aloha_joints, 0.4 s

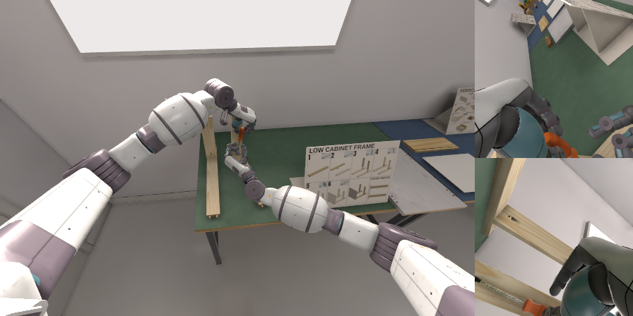R joints 47 31 -73 97 -76 -39 32, 743 19 980, 98 -16 13, 14 97 18, 9, tips 21 37 153, 24 78 155, 8 54 93. L joints 69 26 -57 88 -120 67 149, 790 6 1042, 31 15 -94, -29 96 6, 15, tips 22 -41 153, 33 -75 154, 9 -77 154. Torso joints 557. Base. Head 2 46. Camera 125 3 1538, 69 3 -72, 4 -100 0
[1.211, 0.462, -0.997, 1.539, -2.098, 1.169, 2.607, 0.13, 0.022, -0.041, 0.153, 0.033, -0.075, 0.154, 0.009, -0.077, 0.154, 0.814, 0.548, -1.268, 1.695, -1.319, -0.681, 0.566, 0.07, 0.021, 0.037, 0.153, 0.024, 0.078, 0.155, 0.008, 0.054, 0.093, 0.557, 0.000, 0.000, 0.000, 0.036, 0.802]

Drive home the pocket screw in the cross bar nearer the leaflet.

[1.208, 0.462, -0.998, 1.535, -2.100, 1.164, 2.603, 0.00, 0.023, -0.058, 0.146, 0.032, -0.066, 0.151, 0.008, -0.067, 0.150, 0.814, 0.548, -1.269, 1.695, -1.320, -0.681, 0.566, 0.07, 0.021, 0.037, 0.153, 0.024, 0.079, 0.155, 0.009, 0.054, 0.092, 0.557, 0.000, 0.000, 0.000, 0.037, 0.802]
